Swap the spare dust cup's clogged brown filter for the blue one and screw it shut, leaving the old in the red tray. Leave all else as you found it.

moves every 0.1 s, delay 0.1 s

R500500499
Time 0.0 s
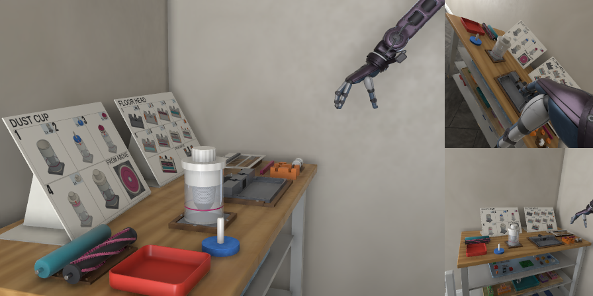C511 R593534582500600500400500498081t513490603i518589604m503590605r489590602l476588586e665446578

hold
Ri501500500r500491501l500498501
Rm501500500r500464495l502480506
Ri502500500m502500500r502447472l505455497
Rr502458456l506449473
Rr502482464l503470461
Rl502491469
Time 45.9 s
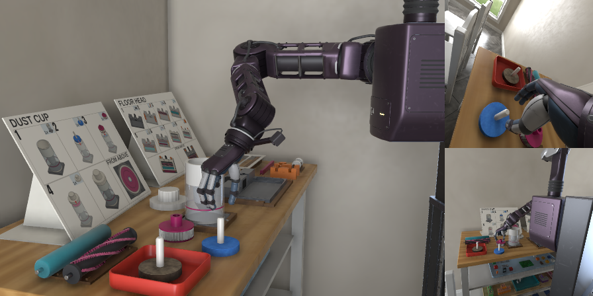C511 R499575483499600500419500441038t512514605i520564606m505565605r492534555l482533550e518504559

R500509498t500505500i500495500m500495500
R499518497
R499522496t500505500i500494500m500495500
R500520498t500505500i500494500m500495500
R501515499t500504500i500494500m500495500
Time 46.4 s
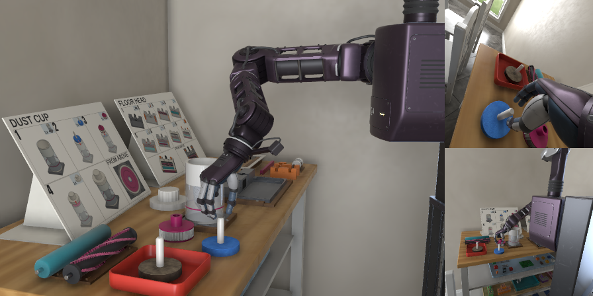C511 R498580482500600500419500441028t513519605i520559606m505560605r492534555l482533550e518509558

R501510499t500505500i500494500m500495500
R501506499t500505500i500494500m500495500
Rt500505500i500494500m500495500
R501500499t500505500i500494500m500495500
Rt500505500i500493500m500495500
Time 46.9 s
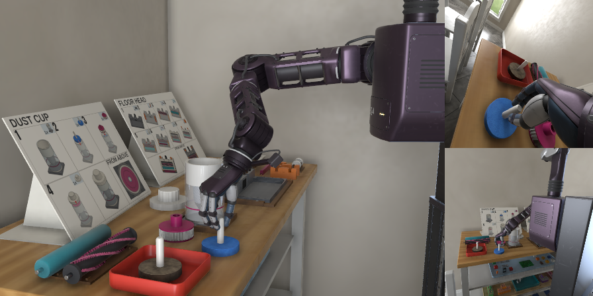C511 R498585482500600500419500441012t513526605i520550606m505552605r492534555l482533550e518513558

Rt500500499i500499499m500495500
Rt500500499m500495500
R501499499t501507498i499494498m500499499
R501493499500501500500t501513497i499492498m500499498r500500498l500500499
R501483500500502500500t501512498i499493499l500500498e499485500
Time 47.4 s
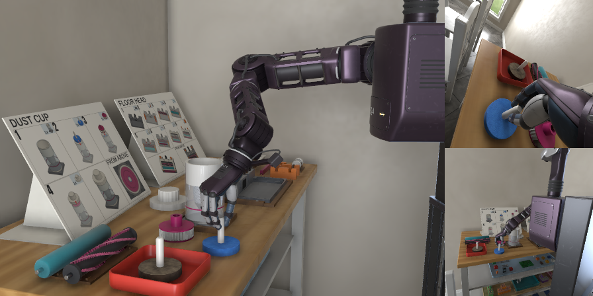C511 R498585482500600500419500441009t512526605i520547606m505546606r492534555l482533550e518513558

R500471504500505500500t501510498r500500497
R498460511500507500500t502508498m500497499l500500498
R496453517500509500500i498493498r500500498l500500498
R496450521500510500500t503509497i498492497m500496498r500500498e511462520
R496449523500510499500t503510497r500500498l501501498
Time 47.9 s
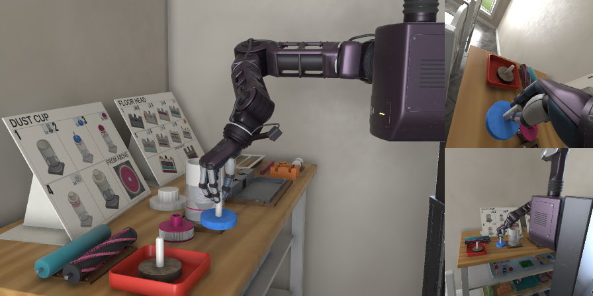C511 R497570487500600500414500449006t511528605i521547607m505548605r492534552l482533547e519502562

R496449523501510499500t503511496m499496498r500500498
R494454527501509500500t503511497r500500498l500501498
R492463535501509500500
R491476544500510500500r499501498l500500498e527489532
R489490551500510500500e529498534
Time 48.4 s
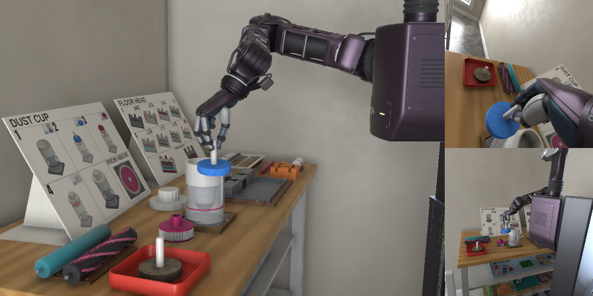C511 R494546501500600500407500464005t512529605i521546606m505547604r492534549l482534544e528486574

R489500549500509500500e527505531
R490503544501508500500
R494502531501506500500
R498501514
hold
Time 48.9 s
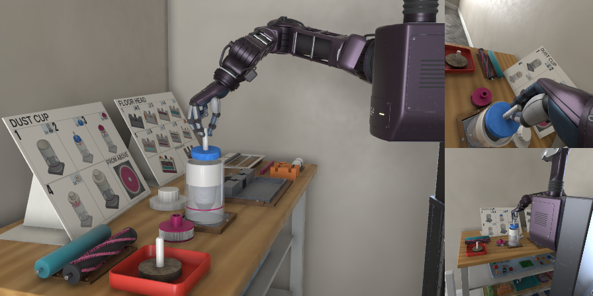C511 R489545524500600500402500478005t512529605i521546606m505547604r491535548l482534543e541488589

R500500498
hold
hold
R500500498
R499502497
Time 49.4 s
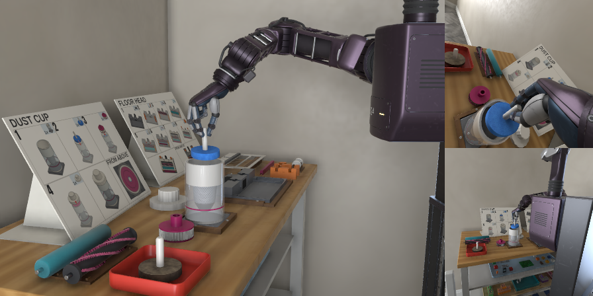C511 R489545525500600500402500479004t512529605i521546606m505547604r491535548l482534543e542488589

R499505497t504510497i498492497r500501499l500501500
R500508498
R501510499
R501510499
R501511499
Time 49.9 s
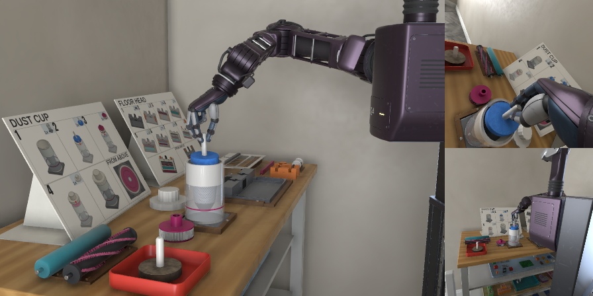C511 R488549524500600500402500479004t513529605i521545606m505546604r491536547l482535543e540489589

R501514498
R501516498i497492497m500498500r500501500
R501516499
R501514500
R501512499
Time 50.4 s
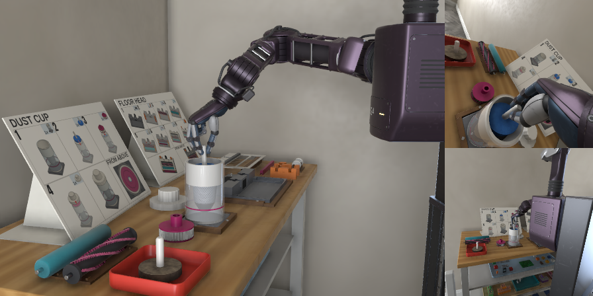C511 R488556524500600500402500479004t513529605i520546606m505546605r492536547l482535543e539493588

R501508499
R501506499
Re499498498
hold
hold
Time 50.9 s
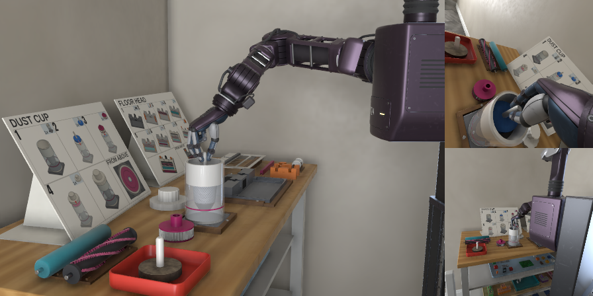C511 R488559524500600500402500479004t513529605i520546606m505546605r492536547l482535543e538495588

Rt502510497
hold
Rt501505499i499496499m500499500
R500499499t501500500i500501500m500499500
R500498499t500498500i500502500m500502500
R501498499t500496500i500505500m500505500
R501490498500501500500t500490500i500512500m500512500r500500501l500500501
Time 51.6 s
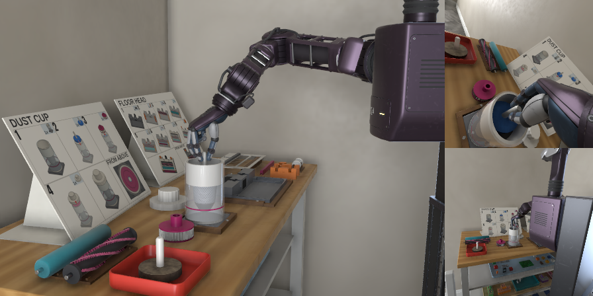C511 R488559524500600500402500479007t513527605i520547606m505546605r492536547l482535543e538495588

R500477498500503500500t500480499i500520499m500519500r500500503l500500503
R494471489500507500500t500484499i499516499m500519500r500499503l500499502
R486476473500513500500i499512499r500498505l501498504
R478487460500518500500t500497500r500498504l500499503
R473498453500520500500i500503500m501501500r500500503e461486441
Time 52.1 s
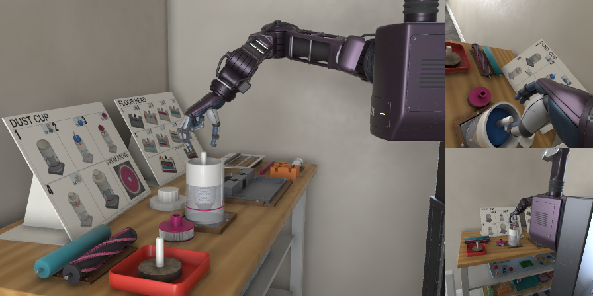C511 R486550520500600500401500489047t512509604i520567605m505569605r492535551l482534546e535490583

R476513458500521500500r500500502l500500501e466489439
R483530470501521500500r500500502l500500501e473498444
R491545483500521501500e479514457
R496552492500520501500e483522463
R499552496500519501500l501499501e486525466
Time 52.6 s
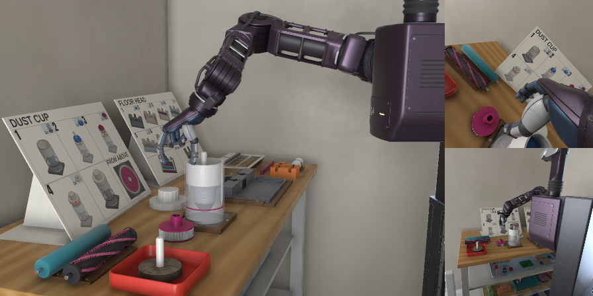C511 R475559502501600500403501525050t512508604i520570605m506570605r492534555l481534549e519488556

R500548497500518501500e490527473
R501535498500513501500e493525480
R501518499
R501504499500502500500
hold
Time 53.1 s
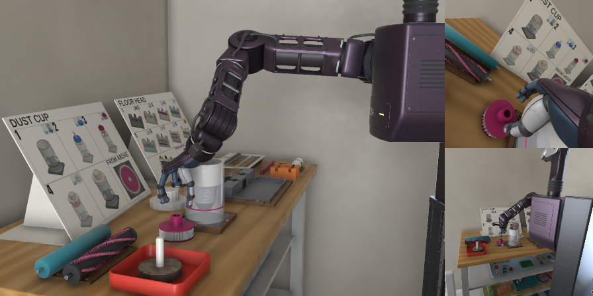C511 R474580501500600500413500549050t512508604i520570605m506570605r492534555l482533550e514499544

R501499499
R501501499t500505500i500495500m500495500
R500507499
R499514500501500500500t500505500i500495500m500495500
R500518499t500504500i500495500m500495500
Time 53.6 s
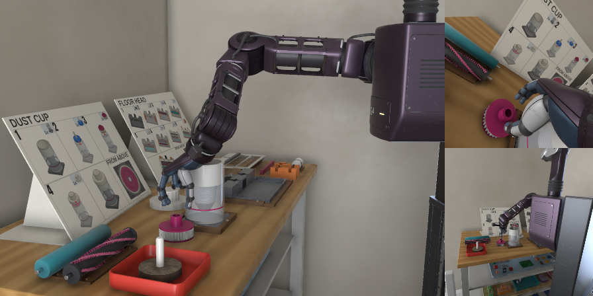C511 R474581501500600499413501549043t512511605i520567605m506566605r492534555l482533550e514500544

R501518499t500504500i500495500m500495500
R501514499t500504500i500495500m500495500
R501509499t500504500i500495500m500495500
R501504499t500504500i500495500m500495500
Rt500504500i500495500m500495500
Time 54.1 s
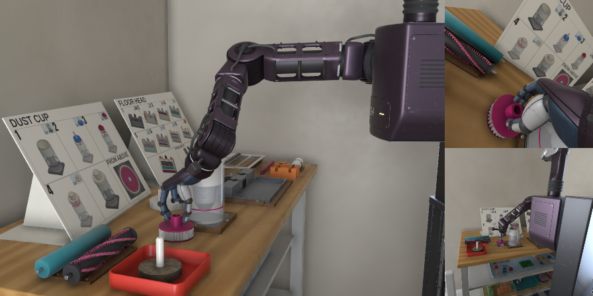C511 R474589501500600500413500549029t513517605i520559605m506559605r492534555l482533550e514506542

Rt500505500i500495500m500495500
Rt500505500i500495500m500495500
Rt500500499i500494500m499500500
Rt500505499i500498499m500498499
R501499499t501510497i500498498m500496498r500500498l500500499
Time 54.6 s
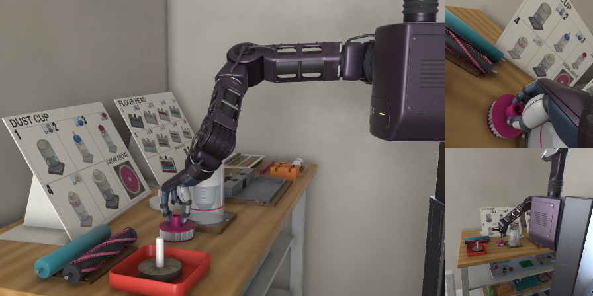C511 R474589501500600500413500549021t513520605i520553606m505554606r492534555l482533550e514507542

R501493499500499501500t501511498l500500498
R501483500500496501500i499497499r500500497l501500498
R501470500500492500500i499496499l501500498e502474509
R502456500500488500500m499495498r500500498l501500498
R502447500500485500500r500500498l500500498
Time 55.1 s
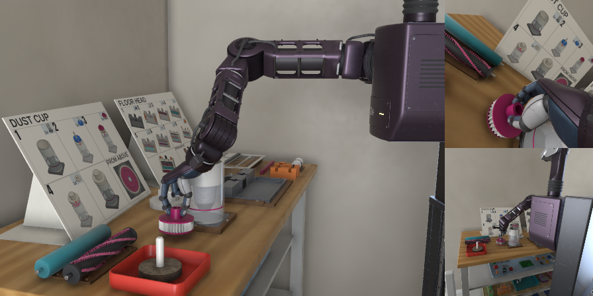C511 R474583501500600500410500544019t513522604i520553605m506554605r492534552l483533547e514502544

R502444501500484500500
R502444502500483500500t501510498i499495499m500494498r500500498l500500498e515461522
R502444501500483500500t501511497r500500498l500501498
R505446506500483500500t501512497i499494499r500500498
R512452516500483499500r500501498
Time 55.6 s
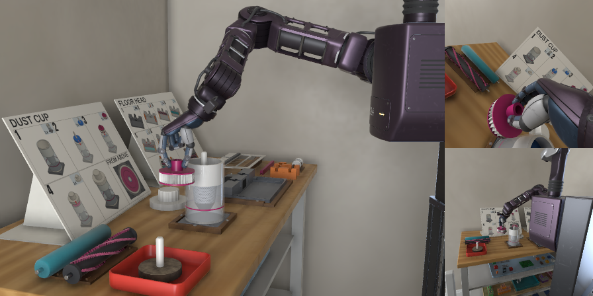C511 R475556502499600500402499518019t513522604i519553605m505554605r492534550l482533544e520482556

R519468528501483499500l500501499
R525486539500484500500e533494549
R528498542500485500500e536504552
R527503538500486500500r499501499l500501500e535516550
R519503526500490499500e526519536
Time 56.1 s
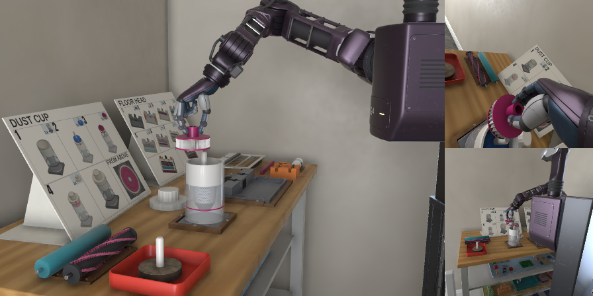C511 R484542517499600500401499489018t513522604i519553606m505554605r492535548l482534543e536476578

R509501512500495499500t500510498i500495498e513512517
Rt500508498i500496498m500495498
R500500498
Ri499497499
hold
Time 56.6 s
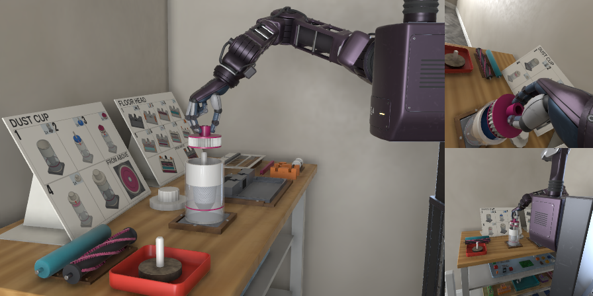C511 R489543524500600500402500479019t513522604i520553605m505553605r491536547l482535543e542481588

hold
hold
R500500500
hold
hold
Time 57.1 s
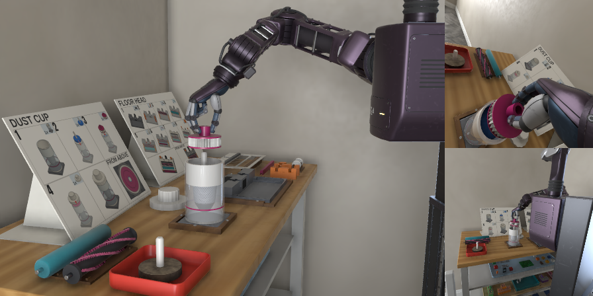C511 R489543525500600500402500479019t513522604i520553605m505553605r491536547l482535543e542481588

R501499499
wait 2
R501502499
R501504499
R501506499
R501507499
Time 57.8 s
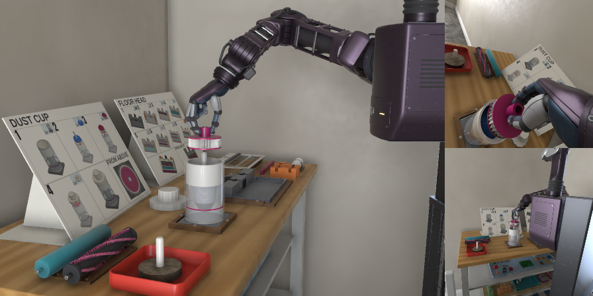C511 R489544525500600500402500479019t513522604i520553605m505553605r491536547l482535543e542482588

R501509498
R500509498
R500511498
R501512498
R501512498
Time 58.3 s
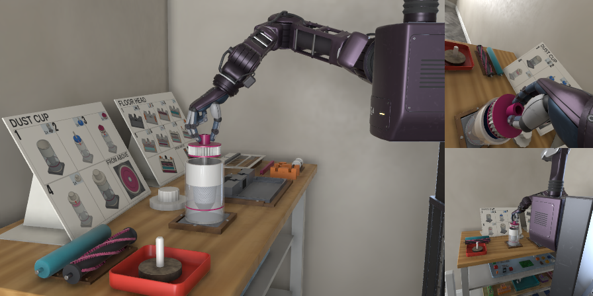C511 R489549525500600500402500479019t513522604i520553605m505553605r491536547l482535543e541484588

R501511498
R501512498
R501514499
R500513499
R500511499e497504498
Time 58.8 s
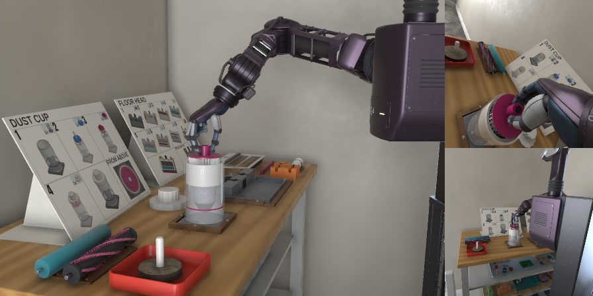C511 R489555524500600500402500479019t513522604i520553605m505553605r491536547l482535543e539488587

R501508499
R501505499
hold
R501501499
hold
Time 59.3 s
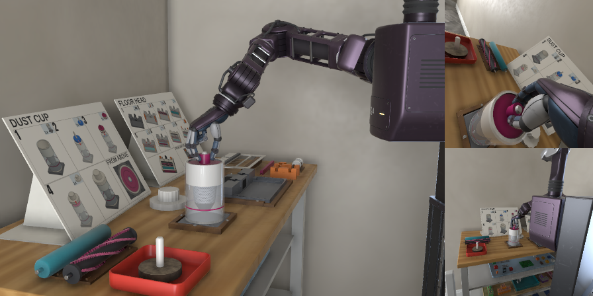C511 R489559524500600500402500479019t513522604i520553605m505553605r491536547l482535543e538490587

hold
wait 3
R500499498
hold
R501500498
hold
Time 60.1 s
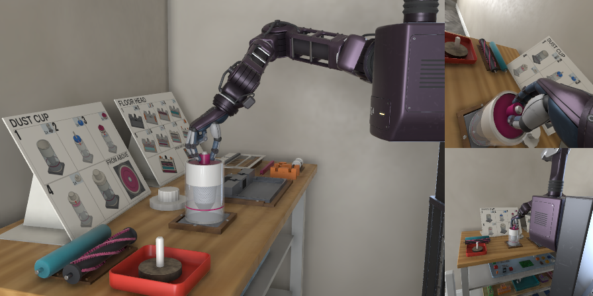C511 R489559524500600500402500479019t513522604i520553605m505554605r491536547l482535543e538490586

hold
hold
R500499499t501504499i500498500m500498499
R500498499501500501500t499500500i500499500m500499500
Rt500498500i500502500m500502500
R501495499t500496500i500504500m500504500
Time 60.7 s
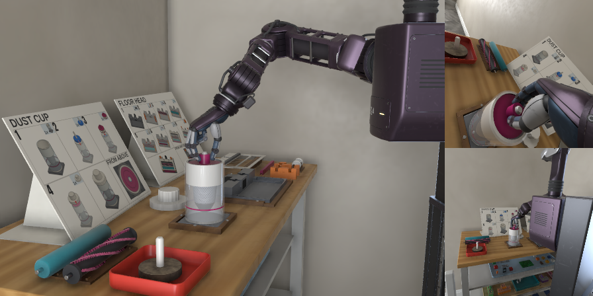C511 R489559524500600501402500479021t512520605i520553605m505554605r491536547l482535543e538490586

R501485499500499500500t500490500i500512500m500512500r500500501l500500501
R499475501500497500500t500480500i500523500m500522500r501497503l500498504
R493474511500491499500t500479500i500524500m500524500r500499505l500499503e516493512
R484478523500485499500r500499503l501498504e521501518
R478488532500482500500r500500502l501499503e520504517
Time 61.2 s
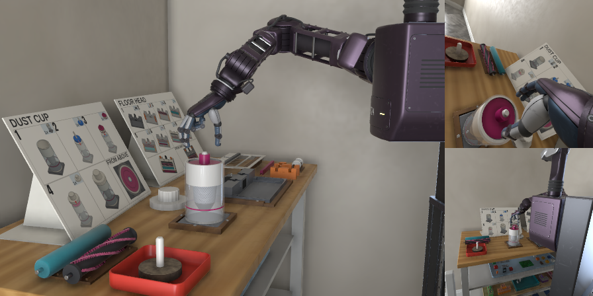C511 R487550527500600501404500471067t512499605i520579606m505579606r492534551l481534546e541486589

R475496536500481501500i500502500r500500502
R474501536500481501500
R474506535500481501500r500500502l500500501
R477516531500481501500r500500502l500500501
R481526527501481500500
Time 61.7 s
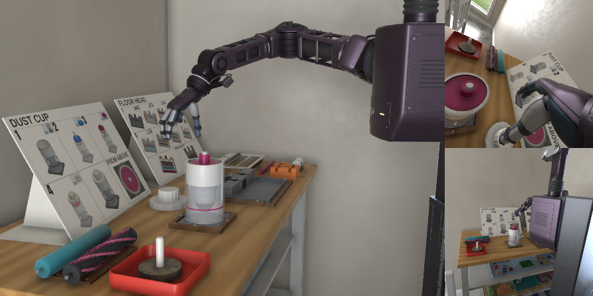C511 R473550545500600500419499442075t512495604i520583606m505583605r492534554l482533549e547490594

R485535521501480500500r500500501
R488540517500480501500
R490542515500480501500
R490542514501481501500
R491539513501482501500
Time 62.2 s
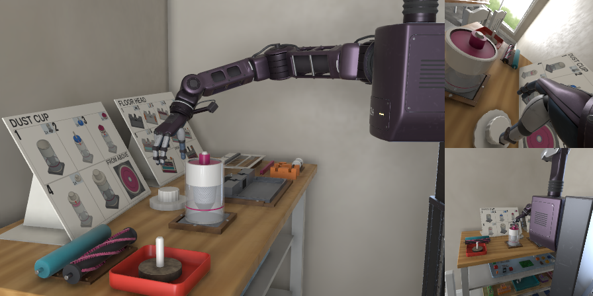C511 R466569556500600499443500418075t512495604i520583606m505583605r492534555l482533550e540505591

R492535512501484501500
R495521507500490501500
hold
hold
R502499499501500500500
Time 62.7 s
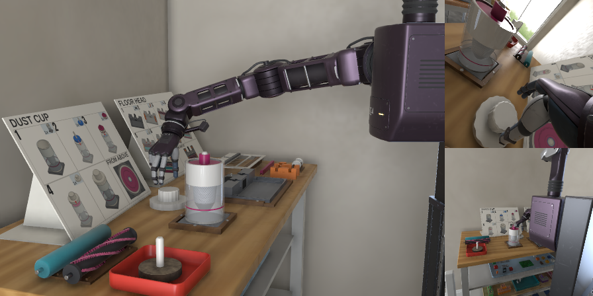C511 R463581560499600499459499409075t512495604i520583606m505583605r492534555l482533550e533517583

hold
R501504499t500505500i500496500m500495500
R502513499e496504496
R502520499501500500500t500504500i500496500m500495500e495507493
R501521500t500504500i500496500m500495500e495511492
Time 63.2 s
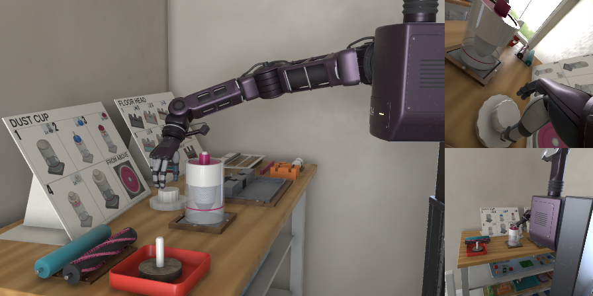C511 R463584560500600500459500409067t513500605i520579606m505579605r492534555l482533550e533518582

R501518500t500504500m500495500e497513493
R502513499500500500500t500504500i500496500m500495500
R502508499t500504500i500496500m500495500
R501503499t500504500m500495500
Rt500504500i500496500m500495500
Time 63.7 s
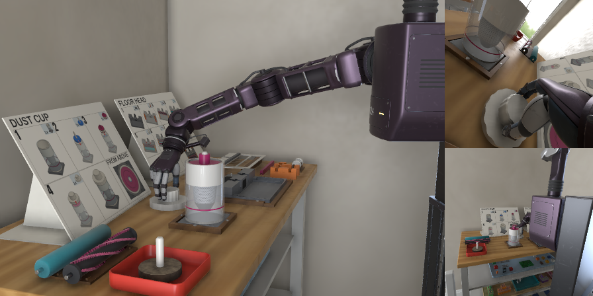C511 R464592560500600500459500409055t513505605i520573606m505571605r492534555l482533550e532522579

Rt500499500i500496500m500500499
Ri500496500
Rt500501500i500501500m500499500
R501498499t500509500i500499500m500496500
R501496499t501517499i500495499m500493499r500500498l501500498
R502488499500498500500t501520498i499491499m500491498
R502479498500496500500t501518498m500490498r500500497
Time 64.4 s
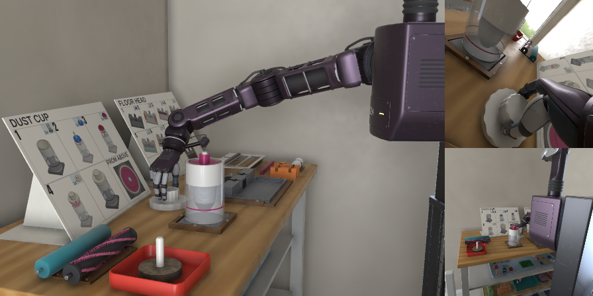C511 R463591560500600500459500409051t513507605i520570605m505570605r492534555l482533549e531522579

R504465494500493500500t501519498i499490499m500489498l500500498
R507455490500491500500r500500498
R510450487500489500500r500500498l500500498
R511449485500488500500e503472508
R511448485500488500500r500500498l501501498e503472506
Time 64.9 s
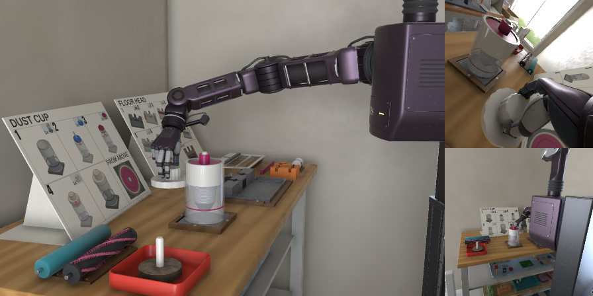C511 R466574557500600500471500404049t513507605i520570605m505569605r492534551l482533546e533513584

R512448484500488500500e502475504
R513450482500488499500e501477501
R515454479500488499500r500501498l500501499e502478500
R521468470500488500500
R527482462500488500500
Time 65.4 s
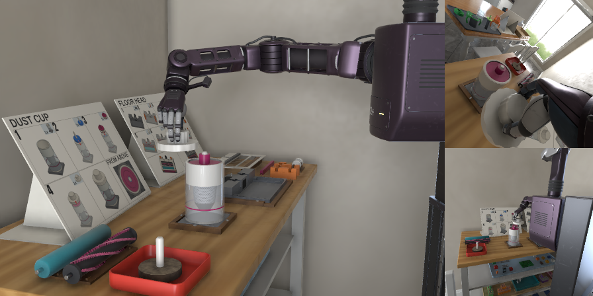C511 R471549549500600501492501400049t513507605i520570605m505569605r492534549l483534544e535500585

R531494457500488499500t500519497r500501499l499501499
R532500456499488499500
R528502460499490500500e498497498
R524502466499491500500
R515501480
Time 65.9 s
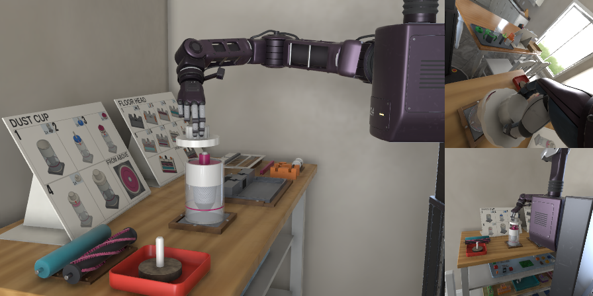C511 R486545529499600501512501401049t513507604i520570605m505569605r492535547l481535543e536497586

R506501492
hold
hold
hold
R501505498500497500500
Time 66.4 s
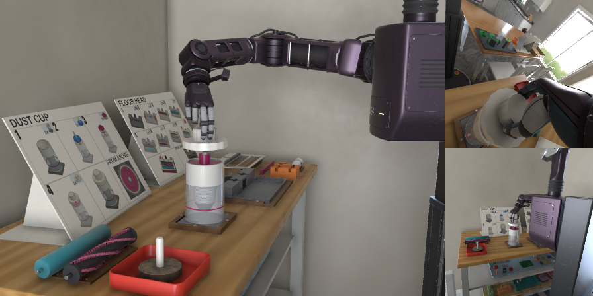C511 R489546524500600500517500401049t513507604i520570605m505569605r492535547l481536543e535497585

R501512498500494500500
R501517499500493500500
R501518499500493500500
R501515499500493500500
R501512499500493500500
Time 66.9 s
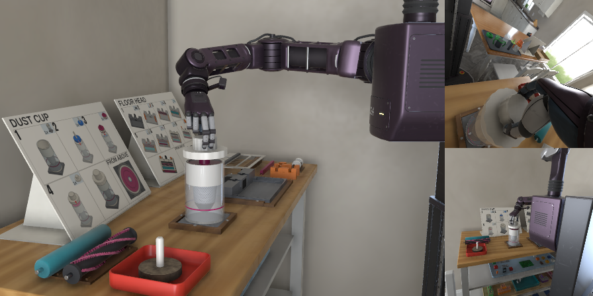C511 R489552524500600500525500403049t513507604i520570605m505569605r492535547l481536543e533500584

R501509499500494500500
R501507499500492500500
R501506499501483500500e489500487
R501504499501476500500e486494482
R501501499500481500500e489495486
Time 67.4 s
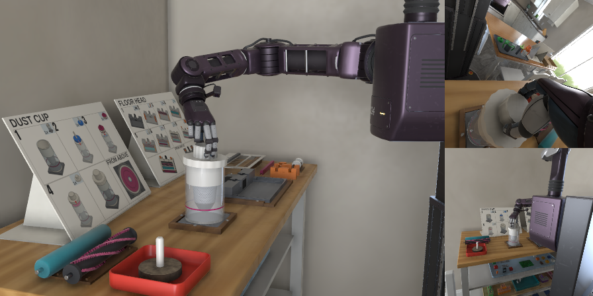C511 R489556524500600500541500409049t513507604i520569605m505569605r492535547l481536543e530502580

hold
Rt494520498m501492499r499501500l501500500
Rt492520498
hold
hold
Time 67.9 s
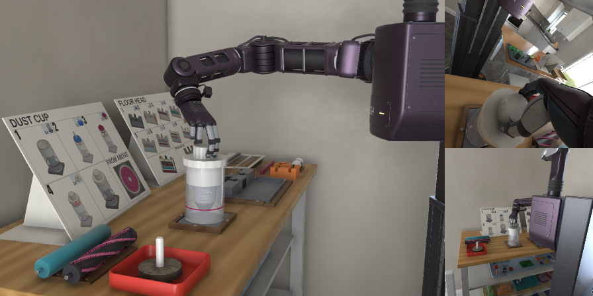C511 R489556524500600499555500416049t517507604i519569605m504567605r491536547l482536543e528501577

R502501500501502500500t491520498i501491500
R502501500501506500500
R502501500500512500500t491520497
R502501499500520500500
R502501499501534500500e520493522
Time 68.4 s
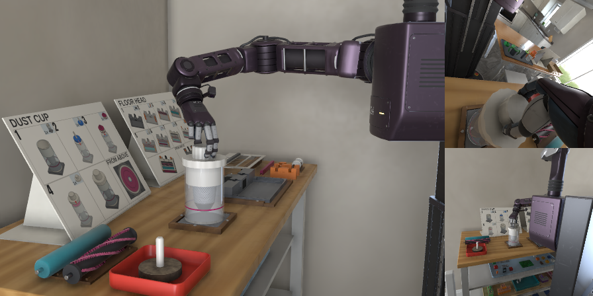C511 R489556524500600500543500410049t511506605i520568605m505568605r491536547l482536543e529501579

R501501499501548500500t499520497i500493499
R500501499500554500500t504520498m500490498e527484525
R499501500500553501500
R500501500500547501500t506519498i498493499
R501500499500541500500
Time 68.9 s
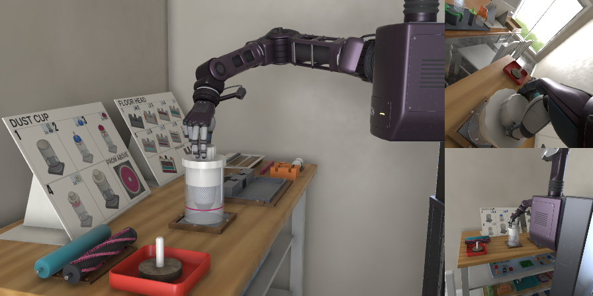C511 R489556524500600501464501407049t508507604i522568605m506569605r491536547l482536543e540495589

R501500499499538499500e506487502
R502501499500539499500t505519498i498492500e503506504
R501501499500542500500e499518503
R500500500500547501500
R500500499500552501500
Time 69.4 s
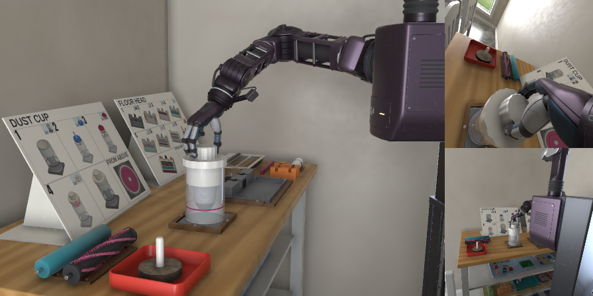C511 R489556524501600500412501452049t511507604i520569605m506569605r491536547l482536543e542492591

R500500499500556500500e473495473
R501500498500558500500e467477459
R501500498501558500500t504520498e466463447
R501500499501558500500e471455437
R501500500501559500500e477457430
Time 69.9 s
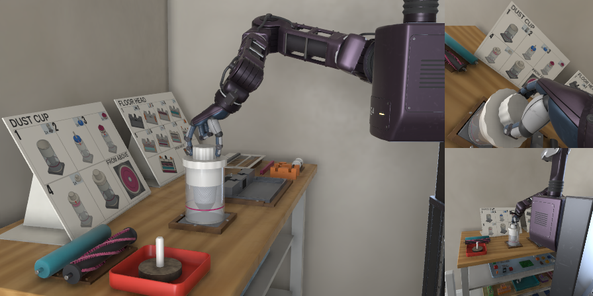C511 R489557525500600499411501546049t512507604i520569605m505569605r491536547l482536543e530486576

R502500500501560499500e484464430
R501500500501556499500e491472437
R501499499501537500500
Re499494483
R501500500500503500500
